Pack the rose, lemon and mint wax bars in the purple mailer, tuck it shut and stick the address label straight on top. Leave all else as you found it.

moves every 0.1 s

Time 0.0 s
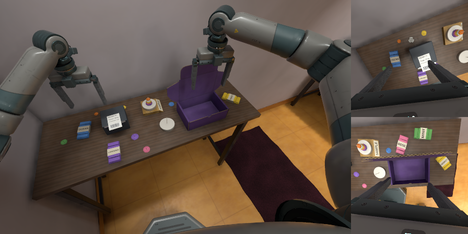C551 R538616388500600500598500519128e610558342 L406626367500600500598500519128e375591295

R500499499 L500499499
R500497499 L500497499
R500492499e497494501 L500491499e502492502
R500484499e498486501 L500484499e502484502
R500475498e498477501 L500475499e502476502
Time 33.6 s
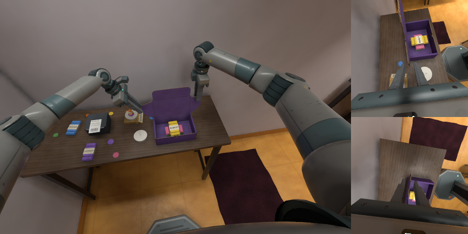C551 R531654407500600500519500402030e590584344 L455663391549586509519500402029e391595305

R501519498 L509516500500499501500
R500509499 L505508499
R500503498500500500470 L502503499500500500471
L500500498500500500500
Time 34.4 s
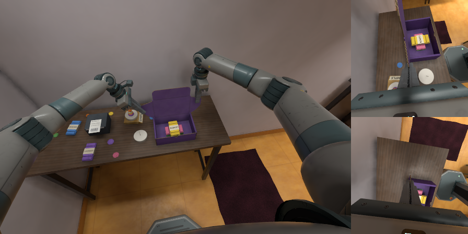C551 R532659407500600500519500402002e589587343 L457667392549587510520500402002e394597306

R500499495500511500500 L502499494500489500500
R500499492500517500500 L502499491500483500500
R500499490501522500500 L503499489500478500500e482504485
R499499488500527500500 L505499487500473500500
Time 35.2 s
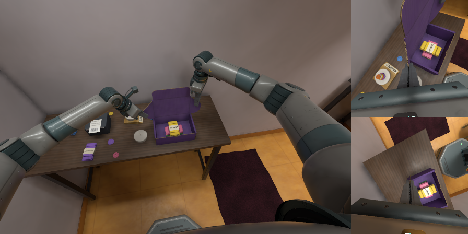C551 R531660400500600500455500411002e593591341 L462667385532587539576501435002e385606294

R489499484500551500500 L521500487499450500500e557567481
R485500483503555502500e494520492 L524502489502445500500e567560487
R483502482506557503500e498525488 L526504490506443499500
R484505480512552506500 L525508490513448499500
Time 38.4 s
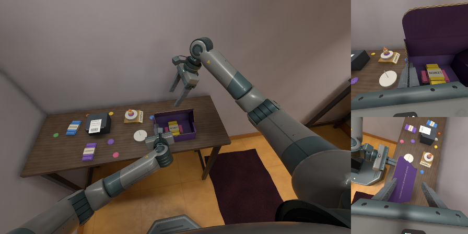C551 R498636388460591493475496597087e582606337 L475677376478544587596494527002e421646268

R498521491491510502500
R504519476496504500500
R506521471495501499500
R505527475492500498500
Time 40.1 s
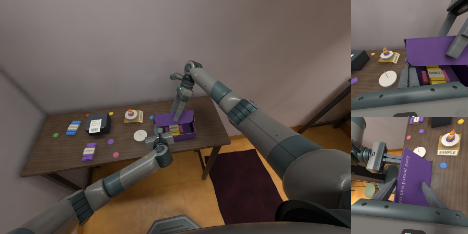C551 R499666384465584458482538591088e564607338 L475677376478544587596494527002e421646268

hold
hold
L498500500
hold
hold
L498500500500499501510
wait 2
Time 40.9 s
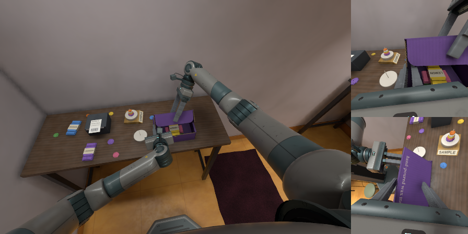C551 R499666384465584458482538591088e565607338 L475677377478544587596495527012e421646268

hold
L502497495
L504491484
L507485471
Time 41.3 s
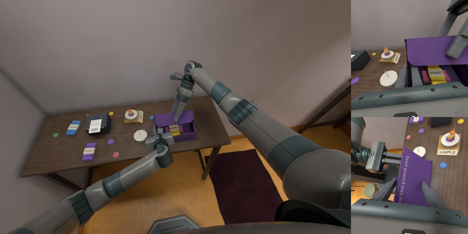C551 R499666384465584458482538591088e565607338 L475677375477544587596495527012e421646267

L506480460499502503500e493505485
L498478456498504508500e484502486
L476481458496509517500e461493488
R500503498502500500500 L452486463495513526503e439483490
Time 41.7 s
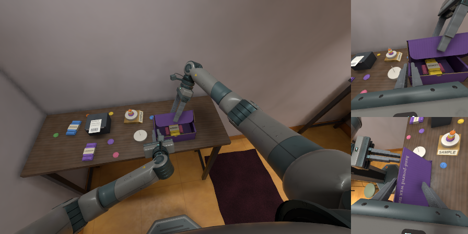C551 R499666384465584458482538591088e565608338 L475670361478544587597504523012e415647262

R501507495508500501500 L431492472493517533503e421471491
R502511492515500502500 L420497480493518536508e415461492
R502515489520499503500 L416501490492519537500e416452492
R503517488522499504500 L416504498492519537508e422447493
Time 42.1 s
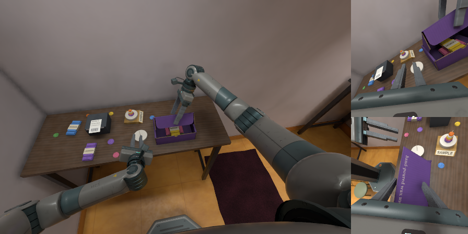C551 R499669382463588471482524595088e574614333 L450668352479543588590544500023e388636258

R503518489522499504500 L417507507492519537500e431445495
R502518490522499504500 L418510512492519537504e441445495
R502517491520499504500e526526468 L418511516493518537500e450447495
R502516493518499504500 L419511516493518536500e457449494
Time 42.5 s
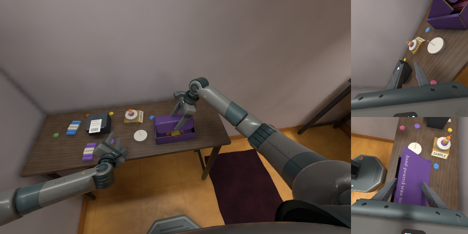C551 R500675380458591495481496598089e587624322 L421672356480543588559577476035e365617255

R501513494514499503500 L420510513493518536500
R501510494 L424507509493517533500
R502508490498499499500 L438505504494514527500
R503508486489499498519 L456503502496509519500
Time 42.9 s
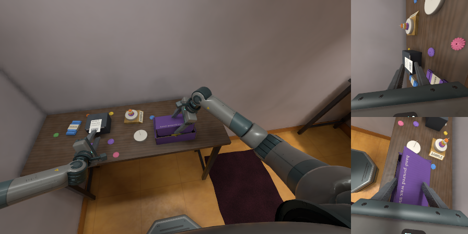C551 R500678378456589507481483597090e591628315 L395675359481542589518590461035e354602251

R503511484485500497500 L477501500498505511500
R503514488486500497509
R503516491490500498500
R503515494
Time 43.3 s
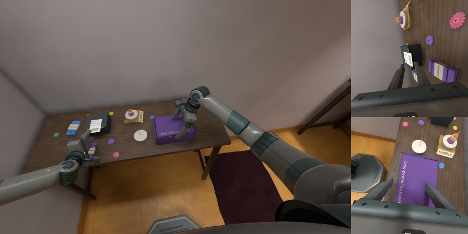C551 R501681375458591494481498598113e588628317 L389676359481542589508591458035e352599250

hold
hold
hold
hold
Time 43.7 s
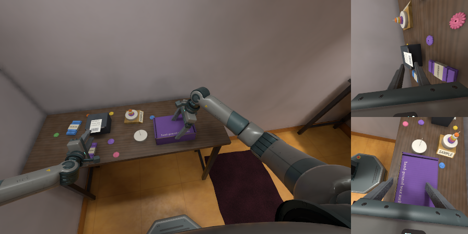C551 R501682375458590495481497598113e588628317 L389676360481542589508591459035e352599250

hold
hold
L502498501
L503498501
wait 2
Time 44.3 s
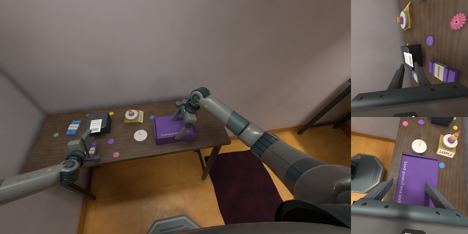C551 R501682375458590495481497598113e588628317 L389675360481542589508591459035e352599251

hold
R502495495 L500504509
R502483496 L499508518500501499500e506503514
R501470503497500498500 L497511525
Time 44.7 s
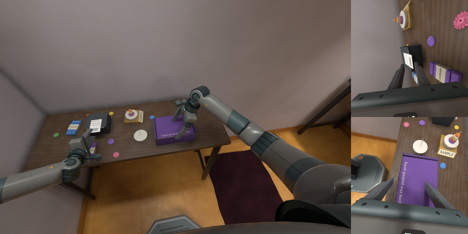C551 R501679374459591493481499598112e588627318 L389677364482542589508591458035e353600252

R499459514499500497460 L497511526
R495453526500500495460 L497509521
R492450535501499494460 L497506516
R493456536501499494460 L499503509
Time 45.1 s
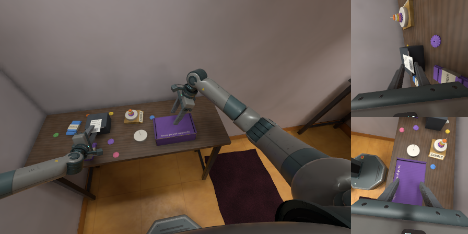C551 R499663383464593493480500598055e584619327 L388681371482542589508591458035e356602257

R495466528501500496460 L499501504500500500465
R498481516501500497460
R500491506
R501498502500500500500
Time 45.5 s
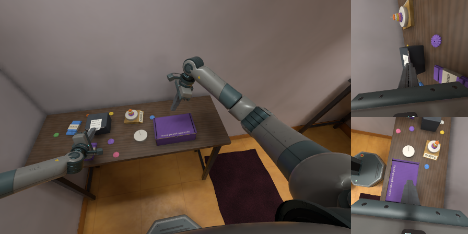C551 R498657389467594494480500598000e578612334 L387681371483542589508591459000e356602258

L501498501
L501490498
L502480493
L502470490
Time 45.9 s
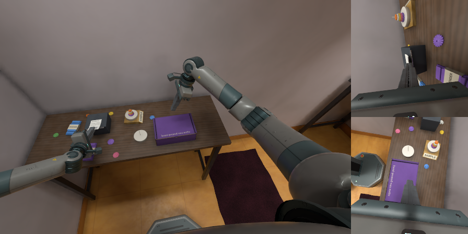C551 R498657389467594493480500598000e578612333 L388677370482542589508591458000e355601256

L504467489
L513471491e494487501
L524476495e500494508
L545482500e511506520
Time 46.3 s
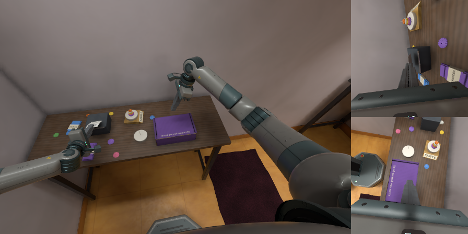C551 R498657389467594493480500598000e578612334 L393668368482543589509590458000e353596255

L564485502e521517530
L578487504e532525539
L583489504e539529542
L585492505e546531544
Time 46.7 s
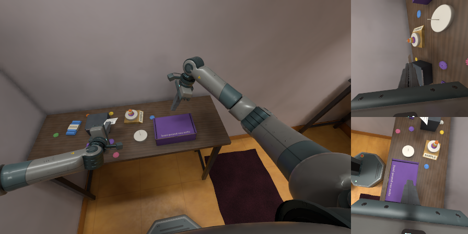C551 R498657389467594493480500598000e578612333 L418664370482542589509591458000e361603266

L585494505e552532544
L585495505e557531543
L585496505e562530541
L585498506e567528538
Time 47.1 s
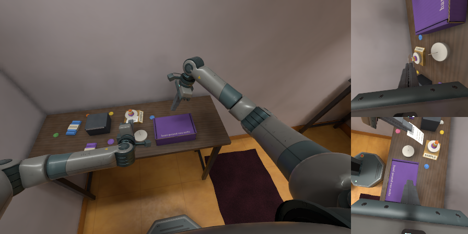C551 R498657389467594493480500598000e578612333 L448662372482542589509591458000e379614281

L584500507e571526535
L584502508e574523531
L583504508e576519527
L583504508e578515524
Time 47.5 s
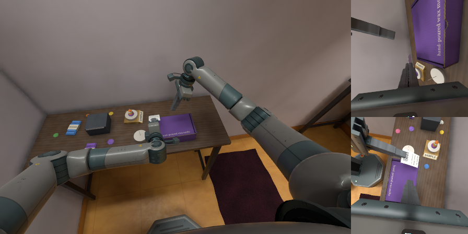C551 R498657389467594493480500598000e578612333 L477664376482542589508591459000e404622293

L579503507e575511519
L565500506e563507514
L548498504e546503509
L526498502
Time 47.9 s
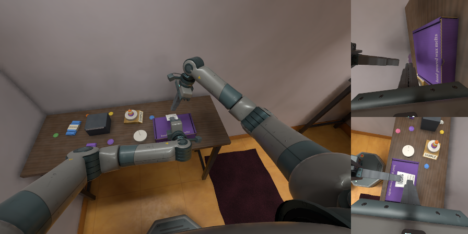C551 R498657389466594493480500598000e577612333 L498664379482542589508591459000e427626299

hold
hold
hold
hold
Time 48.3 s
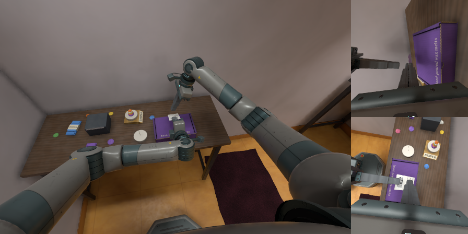C551 R498657389467594493480500598000e578612333 L500664379482542589508591459000e430626299

hold
hold
hold
L498499498
hold
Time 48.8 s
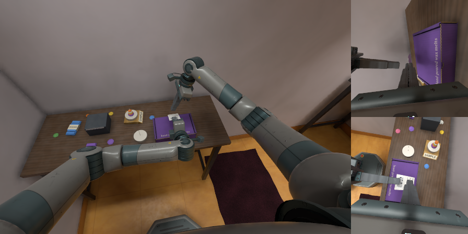C551 R498657389466594493480500598000e578612333 L500664379482542589508591459000e430626299

hold
hold
L498507497
R500500498 L498516496
R499509498 L498524494
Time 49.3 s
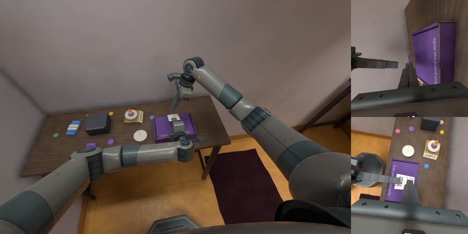C551 R498657389466594493480500598000e578612333 L499666378482542589509591459000e429627298

R499520498 L498526493
R499529498 L499526492500500500500
R499533498 L499524492
R499535498 L500519492e505505495
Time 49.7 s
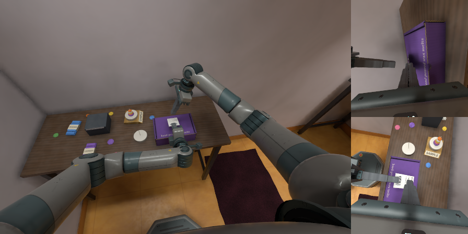C551 R498666389467594493480500598000e577615331 L499676376482542589508591458000e431630294

R499535498 L500514494
R500533499
R500531499
R500526499
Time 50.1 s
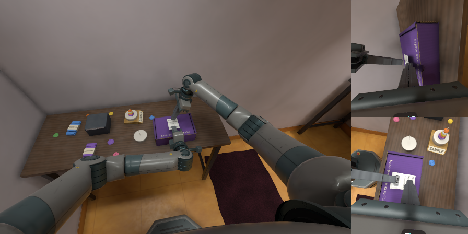C551 R498678389466594493480501598000e575619328 L499680375482542589508591459000e431631294

R500519499501500500500
R499510499
L500500498500500500512
R500508499500500499500
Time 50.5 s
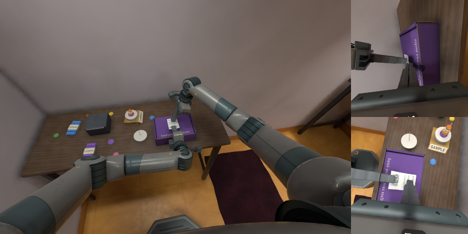C551 R497682389466594494480500598000e575620329 L499680376482542589508591459011e431631295

hold
hold
L500500497
L502495489
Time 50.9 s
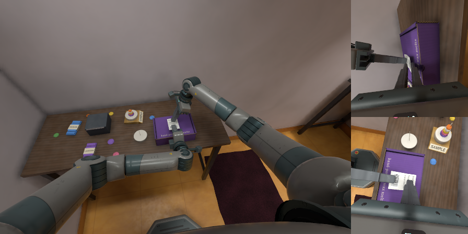C551 R497682390466594493480500598000e575620329 L499679376482542589508591459011e432631295

L502488479
L495481471
L484476469
L471475472e467497496
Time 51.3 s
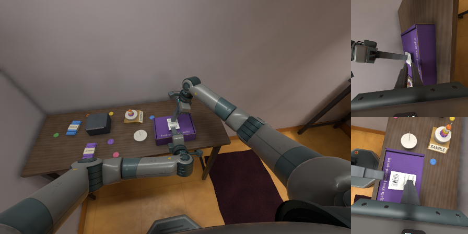C551 R497682390466594494480500598000e574619329 L498674367482542589508591458012e427633292

R500506498 L463475478e461494497
R500497496 L458477484e457491496
R501489492500500500520 L457479488500499500538e457490495
R502484483 L461476491e462488496
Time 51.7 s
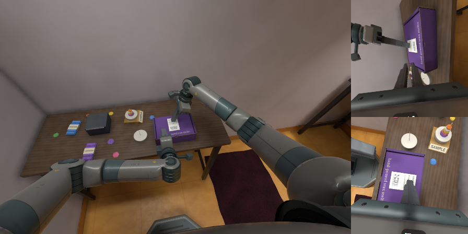C551 R498681388467594493480500598002e576619328 L485666360482543589509590458026e413630290

R504484476500500500500 L467473491e468486498
R505497473 L477471493
R505510477 L485472495
R503517485 L492477498
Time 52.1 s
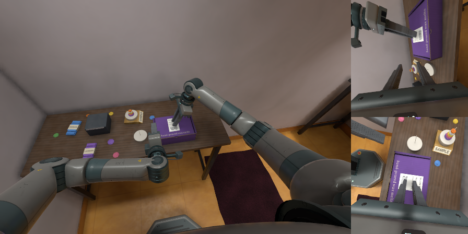C551 R499679381467594494480500598020e581622325 L476657357482543589509590458050e404626290

R501516493 L495483500
R500510497 L497490500
R500505498
R500495498
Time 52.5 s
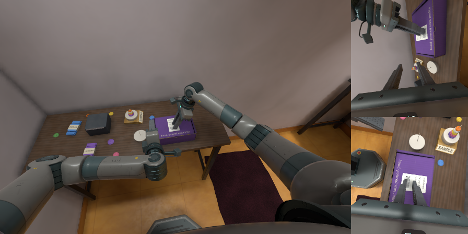C551 R500682380466594494480499598020e582624323 L474653358482543589509590458050e402624291

R499481498
R499462498
R500448499
R500446498
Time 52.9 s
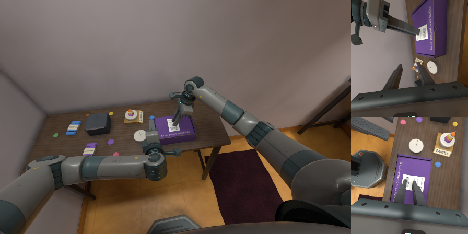C551 R500672379467594494480500598020e583621325 L474653357482543589509590458050e403624290

R500450498500500500530
R499459498e497488511
R499466499e496490509
R499475499
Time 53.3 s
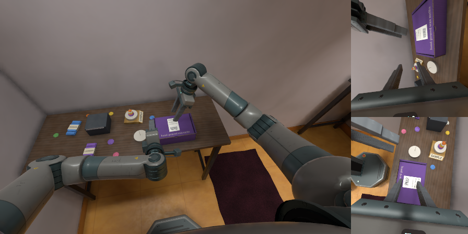C551 R500657379467594494480500598050e584616329 L474653357482543589509590458050e403624290

R500481499
hold
R500495499
hold
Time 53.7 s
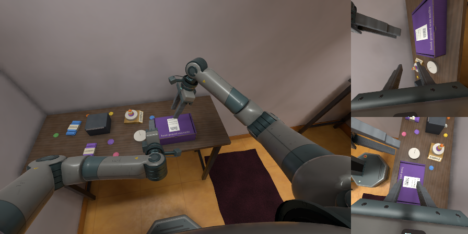C551 R500652379467594494480500598050e584615330 L474653357482543589509590458050e403624290

hold
hold
hold
hold
